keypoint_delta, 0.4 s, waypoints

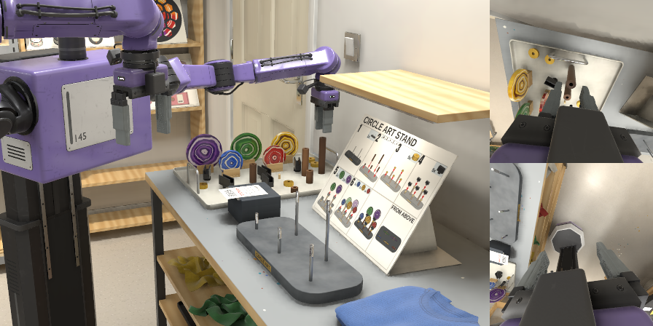R -188 306 1158, 0 100 0, -60 0 -80, 94. L 249 506 1976, 0 100 0, 38 0 -93, 37. Base. Camera 665, 0 30 95, 100 0 0

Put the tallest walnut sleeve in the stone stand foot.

R500500500 L499543501500499498501500498 B500500499
